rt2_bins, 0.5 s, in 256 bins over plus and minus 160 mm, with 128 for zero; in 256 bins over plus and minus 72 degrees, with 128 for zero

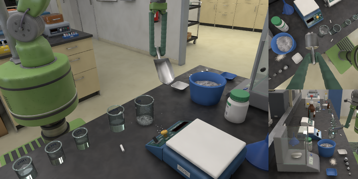R 513 -394 241, -17 -14 -98, -89 45 9, 18. Camera -141 -1017 547, 54 68 -49, 76 -65 -7

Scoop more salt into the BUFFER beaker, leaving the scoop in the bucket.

0 159 122 132 130 126 165 255
